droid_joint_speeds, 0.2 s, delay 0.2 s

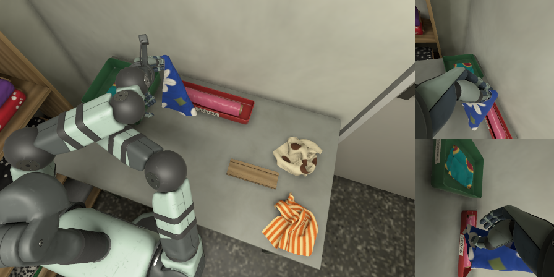R joints 141 -12 74 81 73 -7 -41, 495 87 212, 28 -42 -86, 82 57 0, 31, tips 13 18 105, 18 61 105, 3 61 105, -10 61 102. L joints 158 -8 55 66 77 -26 84, 564 35 407, 81 -36 -45, -17 -89 42, 0, tips 10 -36 105, 17 -42 105, 3 -42 106, -11 -39 102. Torso joints 592. Base. Camera 141 -262 957, 39 15 -91, 34 -94 -1

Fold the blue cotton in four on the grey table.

[-0.08, -0.03, 0.04, -0.14, 0.06, 0.05, -0.11, 0.62, 0.000, 0.000, 0.000, 0.000, 0.000, 0.000, 0.000, 0.000, 0.000, 0.000, 0.000, 0.000, 0.01, 0.01, 0.01, 0.01, 0.00, 0.00, 0.00, 1.00, 0.000, 0.000, 0.000, 0.000, 0.000, 0.000, 0.000, 0.000, 0.000, 0.000, 0.000, 0.000, 0.000, 0.000, 0.000, 0.00]
